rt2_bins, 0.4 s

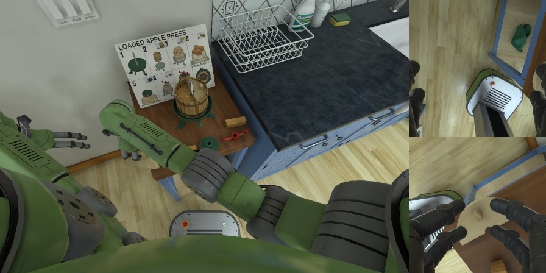R 391 278 889, 1 12 -99, 99 -13 0, 27, tips 18 -21 147, 18 22 147, -18 23 147, -18 -22 146. L 340 485 991, 15 -4 -99, 48 -87 11, 126, tips 18 74 147, 18 -74 147, -18 -74 147, -18 74 147. Base. Head 0 62. Camera 96 3 1567, 47 0 -88, 0 -100 0

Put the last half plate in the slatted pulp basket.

0 128 128 116 128 128 128 200 128 128 128 128 128 128 128 128 128 128 128 128 128 128 128 128 128 128 0 128 128 128 128 128 128 128 128 128 128 128 128 128 128 128 128 128
